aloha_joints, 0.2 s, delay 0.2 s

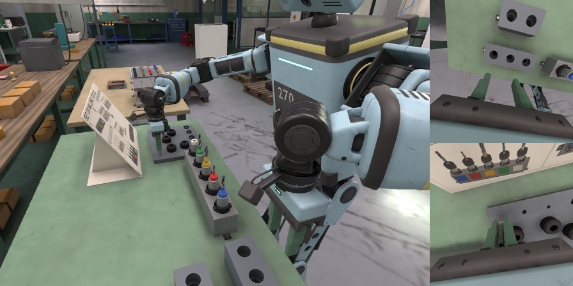R joints 82 41 -82 84 -104 84 -138, 521 -268 905, 0 0 -100, -1 -100 0, 11. L joints 131 76 -119 117 -84 87 -142, 378 401 1058, 0 0 -100, -1 -100 0, 46. Torso joints 499. Base. Camera 592 655 1413, -28 -83 -48, -95 32 1
[2.287, 1.328, -2.070, 2.034, -1.468, 1.516, -2.479, 0.42, 1.438, 0.722, -1.427, 1.458, -1.816, 1.459, -2.405, 0.10, 0.499, 0.000, 0.000, 0.000]

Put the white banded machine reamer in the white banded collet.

[2.287, 1.329, -2.070, 2.034, -1.469, 1.515, -2.479, 0.42, 1.505, 0.754, -1.395, 1.625, -1.771, 1.568, -2.282, 0.00, 0.499, 0.000, 0.000, 0.000]
